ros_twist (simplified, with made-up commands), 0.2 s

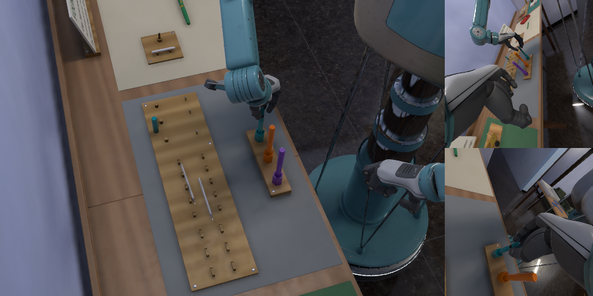R 339 -252 124, 0 1 -100, -100 -6 0, 16, tips 15 31 124, 21 62 126, 4 62 125. L 421 99 206, 0 0 -100, 0 100 0, 29, tips 16 -17 107, 16 -77 108, 6 -44 75. Base. Camera 1018 160 1097, -45 -35 -82, -62 79 0

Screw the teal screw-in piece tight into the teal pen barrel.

right_twist: {linear: {x: 0.000, y: 0.000, z: 0.000}, angular: {x: 0.01, y: -0.01, z: 0.18}}
right_gripper: {position: 0.017}
right_thumb: {thumb_x: 0.000, thumb_y: 0.000, thumb_z: 0.000}
right_index: {index_x: 0.000, index_y: 0.000, index_z: 0.000}
right_middle: {middle_x: 0.000, middle_y: 0.000, middle_z: 0.000}
left_twist: {linear: {x: 0.000, y: 0.000, z: 0.000}, angular: {x: 0.00, y: 0.00, z: 0.00}}
left_gripper: {position: 0.029}
left_thumb: {thumb_x: 0.000, thumb_y: 0.000, thumb_z: 0.000}
left_index: {index_x: 0.000, index_y: 0.000, index_z: 0.000}
left_middle: {middle_x: 0.000, middle_y: 0.000, middle_z: 0.000}
cmd_vel: {linear: {x: 0.000, y: 0.000}, angular: {z: 0.00}}
